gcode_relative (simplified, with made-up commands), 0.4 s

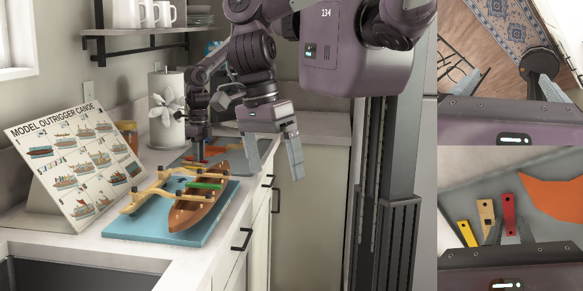R 299 -489 22, 0 0 -100, -71 -70 0, 28. L 426 348 233, -18 12 -98, 19 -97 -16, 110. Base. Camera 803 1086 487, -33 -91 -25, -94 34 0

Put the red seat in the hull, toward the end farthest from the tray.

T1 G91 G1 X-0.4 Y-0.1 Z-3.0
